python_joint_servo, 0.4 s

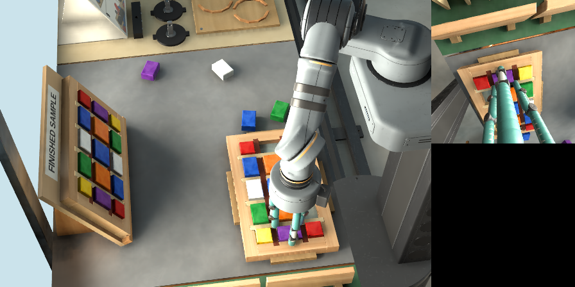R joints 28 -94 45 87 -15 57 -69, 370 316 38, 0 0 -100, 86 51 0, 48. Torso joints 765. Base. Camera 590 1051 1351, -5 -60 -80, -99 12 -2
arm.servo_j([0.485, -1.644, 0.781, 1.510, -0.270, 0.994, -1.208])
arm.gripper.move(0.048)
torso.move(0.765)
base.move(0.000, 0.000, 0.000)

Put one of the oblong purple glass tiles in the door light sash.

arm.servo_j([0.488, -1.647, 0.783, 1.511, -0.267, 0.987, -1.208])
arm.gripper.move(0.058)
